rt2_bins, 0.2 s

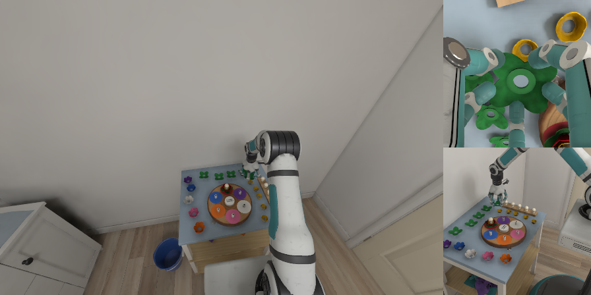R 668 -104 86, 5 -9 -99, -42 90 -11, 54, tips 0 -33 145, 30 -11 146, 22 28 146, -22 29 146, -30 -11 145. Base. Camera 28 175 873, 77 -10 -63, -13 -99 0

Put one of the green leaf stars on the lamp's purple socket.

0 99 152 129 129 126 101 192 128 128 128 126 128 126 128 127 127 128 128 128 128 128 128 128 128 128
